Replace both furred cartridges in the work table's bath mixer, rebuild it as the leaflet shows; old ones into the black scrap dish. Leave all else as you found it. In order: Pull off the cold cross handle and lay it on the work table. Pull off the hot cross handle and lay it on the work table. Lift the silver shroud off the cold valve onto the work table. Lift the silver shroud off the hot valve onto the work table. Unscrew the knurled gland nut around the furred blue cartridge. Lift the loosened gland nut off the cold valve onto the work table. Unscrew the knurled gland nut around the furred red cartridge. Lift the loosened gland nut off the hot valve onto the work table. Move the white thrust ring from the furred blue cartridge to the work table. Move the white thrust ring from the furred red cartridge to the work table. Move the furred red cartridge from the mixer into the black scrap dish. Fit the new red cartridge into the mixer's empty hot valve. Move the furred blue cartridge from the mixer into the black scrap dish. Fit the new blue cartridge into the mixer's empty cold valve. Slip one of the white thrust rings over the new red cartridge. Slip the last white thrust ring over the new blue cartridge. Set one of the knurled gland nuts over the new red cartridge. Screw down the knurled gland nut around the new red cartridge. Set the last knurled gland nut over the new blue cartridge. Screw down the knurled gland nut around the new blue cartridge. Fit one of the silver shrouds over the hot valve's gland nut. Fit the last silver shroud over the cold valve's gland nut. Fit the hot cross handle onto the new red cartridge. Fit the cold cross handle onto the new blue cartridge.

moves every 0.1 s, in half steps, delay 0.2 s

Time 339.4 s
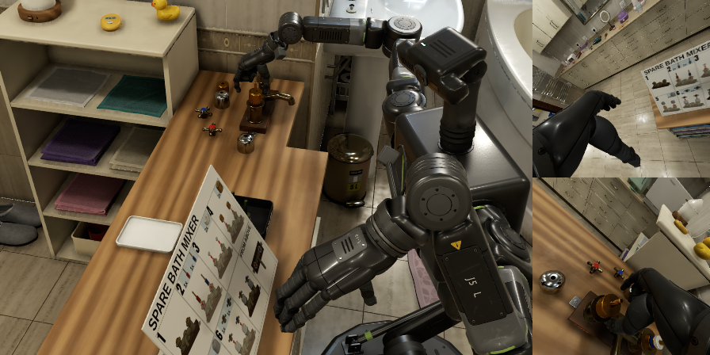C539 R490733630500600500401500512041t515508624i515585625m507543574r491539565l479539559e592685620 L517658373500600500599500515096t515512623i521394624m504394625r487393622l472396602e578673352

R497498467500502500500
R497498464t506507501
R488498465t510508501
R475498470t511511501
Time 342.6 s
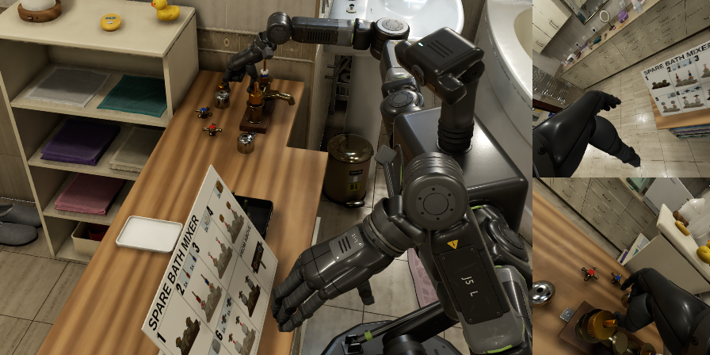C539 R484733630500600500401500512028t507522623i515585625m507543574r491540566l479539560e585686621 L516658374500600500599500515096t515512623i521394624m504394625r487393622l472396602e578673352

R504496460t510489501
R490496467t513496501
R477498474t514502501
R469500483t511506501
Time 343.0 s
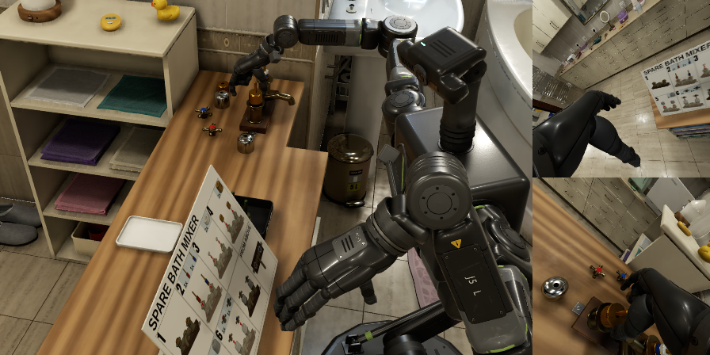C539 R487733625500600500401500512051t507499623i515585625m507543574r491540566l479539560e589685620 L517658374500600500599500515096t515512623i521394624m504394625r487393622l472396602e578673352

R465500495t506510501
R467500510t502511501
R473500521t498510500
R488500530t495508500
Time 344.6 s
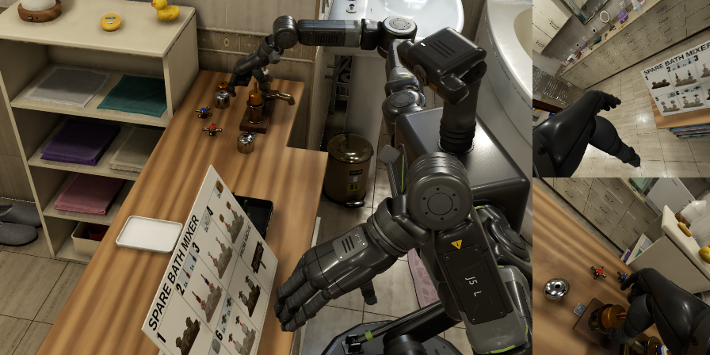C539 R487733624500600500401500512053t510496623i515585625m507543574r491540566l479539560e589685620 L517658373500600500599500515096t515512623i521394624m504394625r487393622l472396602e578673352

R509500472t503511500
R543498505t498507501
R557498545t496504501
R521498571t496501501
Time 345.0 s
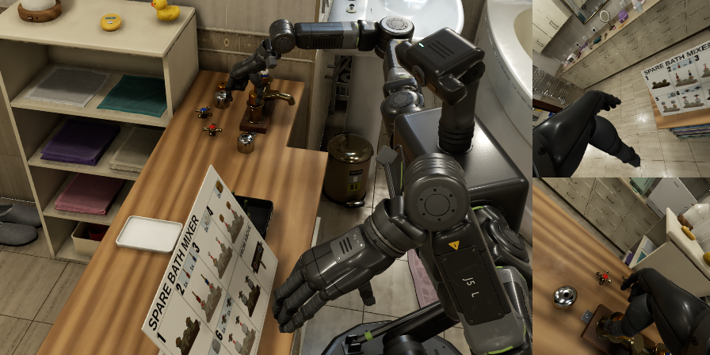C539 R486734619500600500401500512043t520506623i515585625m507543574r491540566l479539560e587685620 L516658373500600500599500515096t515512623i521394624m504394625r487393622l472396602e578673352

R476498573
R459500536t499500500
R466500494
R490498471
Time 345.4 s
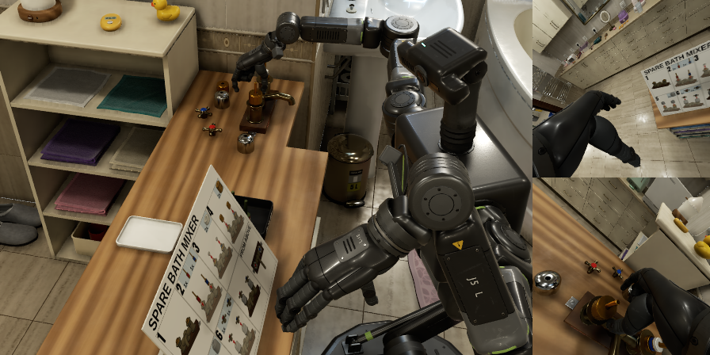C539 R488733632500600499401500512041t516508625i515585625m507544574r491540566l479539560e590685620 L517658373500600500599500515096t515512623i521394624m504394625r487393622l472396602e578673352

R508496463
R509496460t507503501
R498496457t511503501e503504501
R483496459t513506501
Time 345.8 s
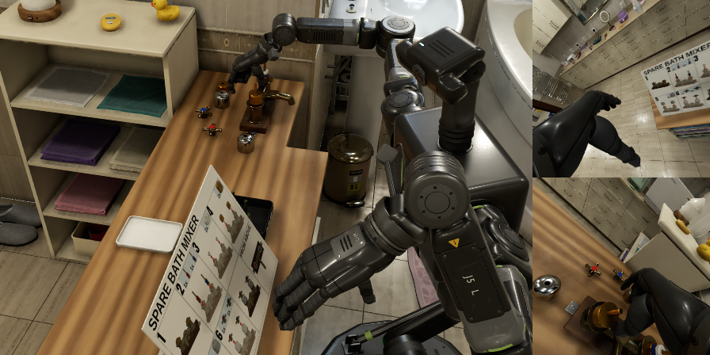C539 R487734629500600500401500512044t506506623i515585625m507543574r491540566l479539560e588685620 L517658374500600500599500515096t515512623i521394624m504394625r487393622l472396602e578673352

R471496464t515511501
R474498476t511516501
Rt504516500
Rt499507500
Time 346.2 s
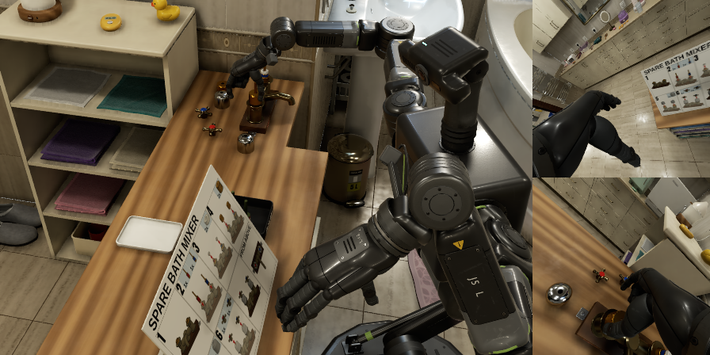C539 R484733621500600500401500512046t520504624i515585625m507543574r491540566l479539560e587686620 L517658373500600500599500515096t515512623i521394624m504394625r487393622l472396602e579673352

Rt494498500
R502496499t494495500
Rt494494500
R505498492t493493500
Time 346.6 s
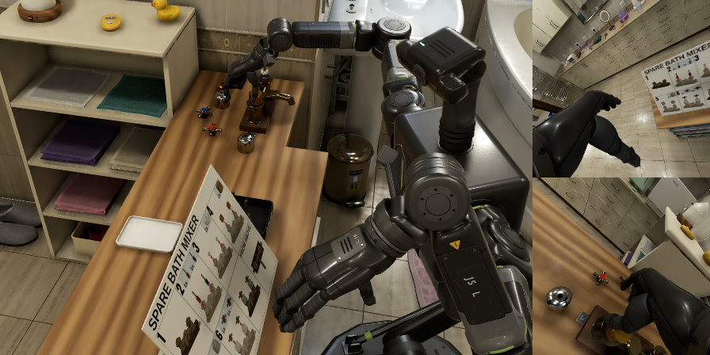C539 R483734621500600500401500512035t521514624i515585625m507543574r491540566l479539560e586686620 L517658373500600500599500515096t515512623i521394624m504394625r487393622l472396602e579673352

R514498480t493493500
R533498492t494495500
R555498526t499499500
R540498560t502501500
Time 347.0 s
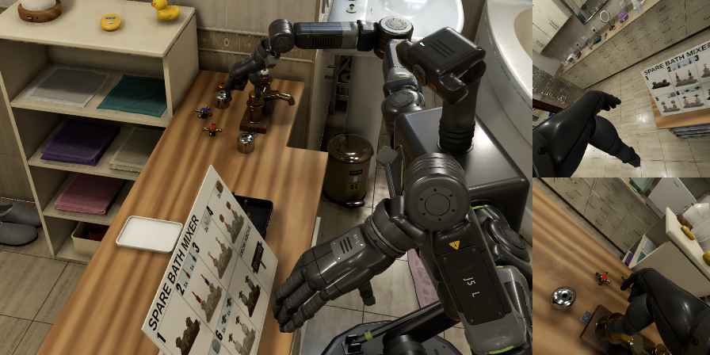C539 R485734619500600500401500512042t514507624i515585625m507543574r491540566l479539560e587686620 L517658373500600500599500515096t515512623i521394624m504394625r487393622l472396602e578673352

R495498577t503502500
R465502558
R459500513
R479498480t500501500
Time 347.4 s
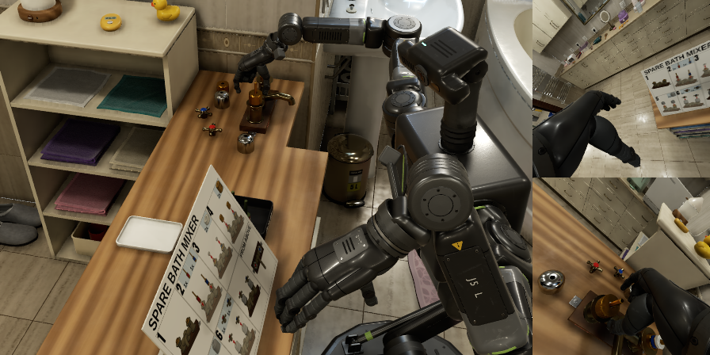C539 R489733631500600500401500512042t515507624i515585625m507544574r491540566l479539560e592684620 L517658373500600500599500515096t515512623i521394624m504394625r487393622l472396602e579673352

R501496467
R510496462t504503500
R505496457t509502501
R491496457t513503501
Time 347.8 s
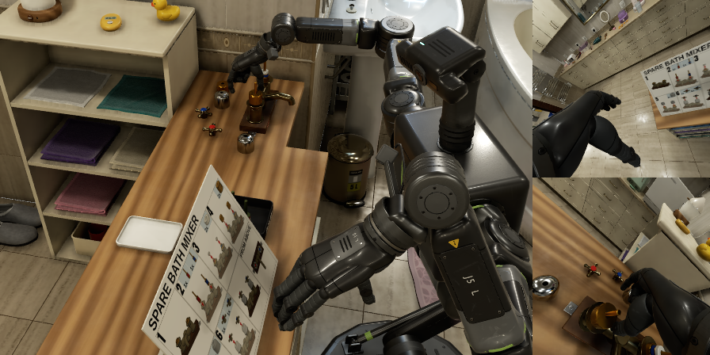C539 R486734630500600500401500512042t507507624i515585625m507543574r491540566l479539560e588685620 L517658374500600500599500515096t515512623i521394624m504394625r487393622l472396602e578673352

R477496460t515507501
R481496460498494501500t517512501
R500492456498482501500t519516501e507506500
R522490478501476502500t516519501e528502497
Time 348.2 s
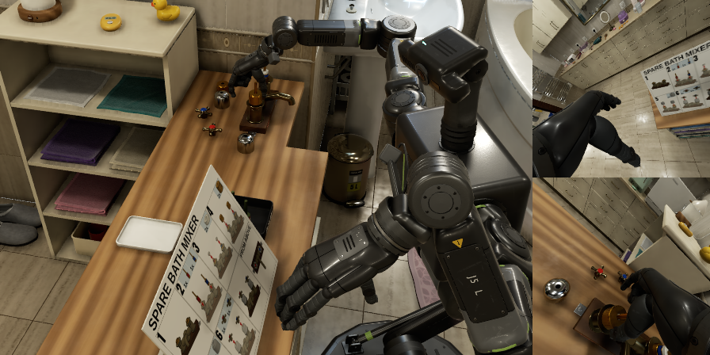C539 R487734624501600500401501512052t505497623i515585625m507543574r491540566l479539560e588685620 L517657374500600500599500515096t515512623i521394624m504394625r487393622l472396602e578673352

R542492528500474500500t501505500e539502495
R542492547500478500500t493497500
R522494529t492495500
R506500506t494496500
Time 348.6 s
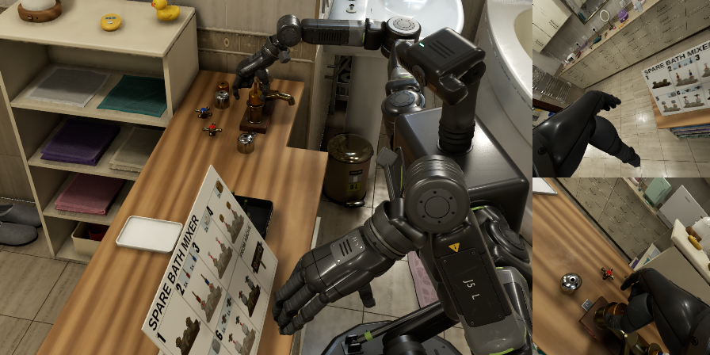C539 R491732623500600500400500494036t523514624i515585625m507543574r491540566l479539560e592685620 L517658373500600500599500515096t515512623i521394624m504394625r487393622l472396602e579673352

R499498498500500500500
hold
hold
Rt500505500i500495500
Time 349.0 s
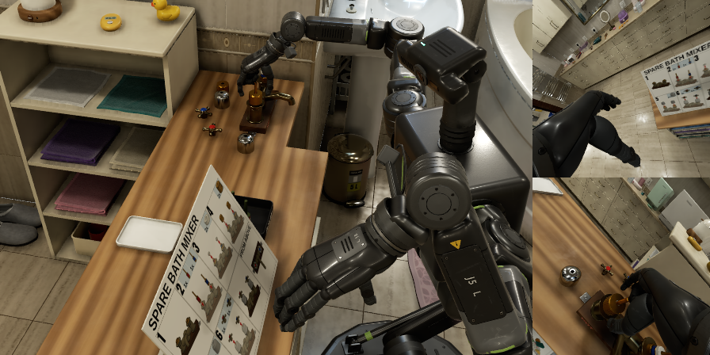C539 R493732625500600500400500491040t515509624i515585625m507544574r491540566l479539560e594686620 L517658373500600500599500515096t515512623i521394624m504394625r487393622l472396602e579673352

hold
Rt500505500i500495500
Rt500504500i500495500
Rt500503500i500495500
Rt500503500i500495500
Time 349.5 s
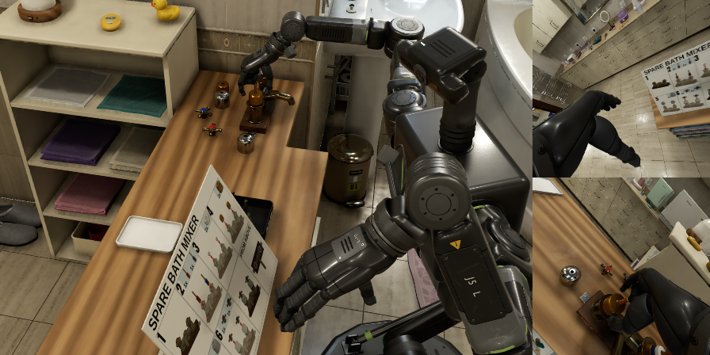C539 R493732626500600500400500491034t515513624i515580625m507544574r491540566l479539560e594686620 L517658373500600500599500515096t515512623i521394624m504394625r487393622l472396602e579673352

Rt500504500i500495500
Rt500504500i500495500
Rt500504500i500495500
Rt500504500i500495500
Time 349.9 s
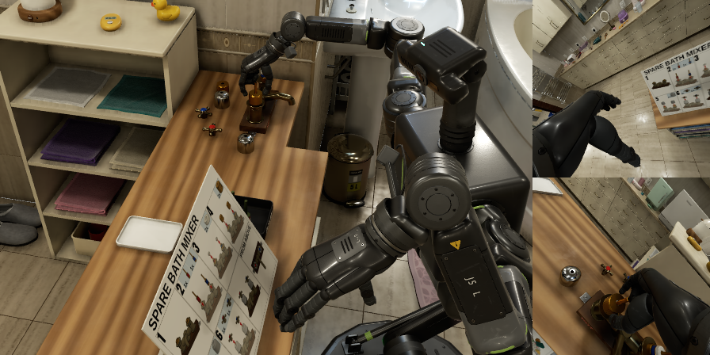C539 R493732626500600500400500491026t515517624i515574625m507543574r491540566l479539560e594686620 L517658373500600500599500515096t515512623i521394624m504394625r487393622l472396602e579673352

Rt500499500i500495500
Rt500505499i500495499
Rt501517497i502485496m500500497r499500498l500500498
Rt503527493i504476492r499500497l501500497
R502498499500508500500t503529492i504474491m500500497
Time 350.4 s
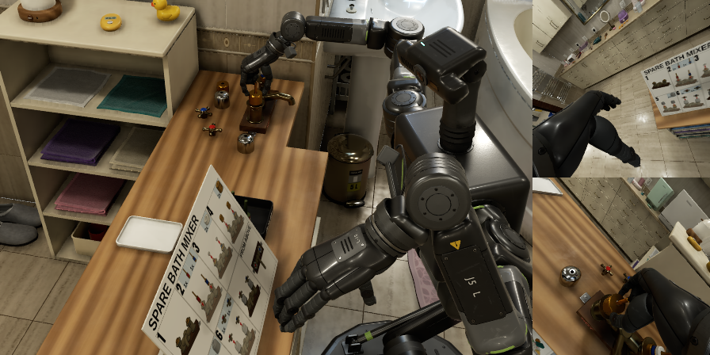C539 R493732625500600500400500491021t515520624i515569625m507543574r491541566l479539560e594686620 L517658373500600500599500515096t515512623i521394624m504394625r487393622l472396602e579673352

R502498499500524500500t503529491i504472490m500500497r500500497l501501497
R501500497500536500500m500500497r500500497
R499500498500540500500m500500497l500500498
R499500498500540500500m500500497r500501497l500500498
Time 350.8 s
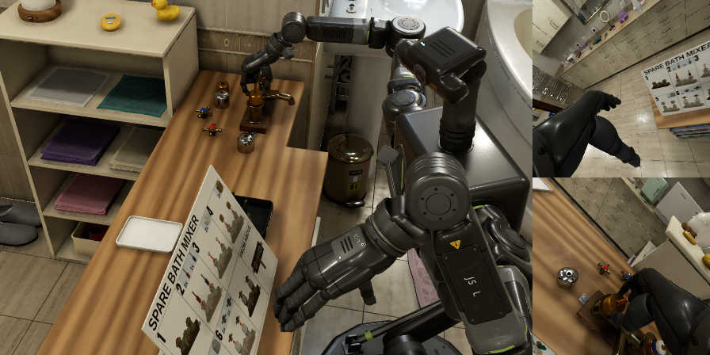C539 R493732626500600500400500502019t513522624i517568625m507544570r490540562l479540556e594685619 L517658373500600500599500515096t515512623i521394624m504394625r487393622l472396602e579673352

R502500499500540500500t508528491m500500497l500500498
R502500499502542499500t511528491m500500497r500501497l500501498
R502500499502542499500
R502500499502536499500t514528491m500501497r500501498l500501498
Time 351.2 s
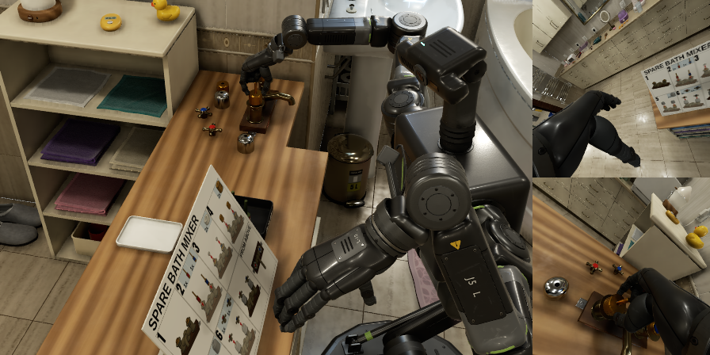C539 R493732625500600499405500530018t508523623i519568626m507544566r490541559l479540553e595682619 L517658373500600500599500515096t515512623i521394624m504394625r487393622l472396602e579673352

R500498500500488500500t516528491
Rt518528491r500501499l500501499
hold
hold
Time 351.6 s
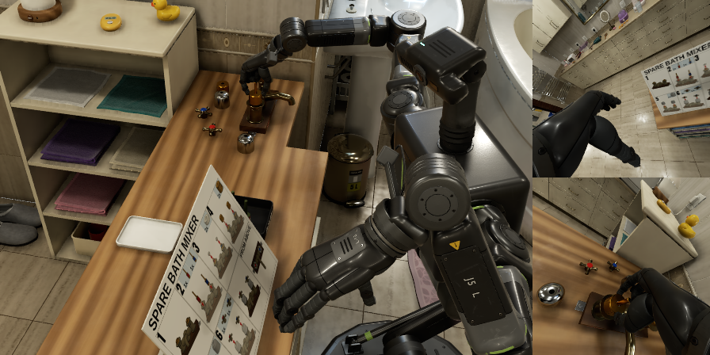C539 R493732626500600499407500536019t509523624i519568626m506546563r490542556l478541551e594680619 L517658373500600500599500515096t515512623i521394624m504394625r487393622l472396602e579673352

hold
Rt509516497i499484495
Rt501502500i500498500
Rt500499500i500501500
Rt501499500i501502500
Rt501499500i500502500
Rt501498500i500502500
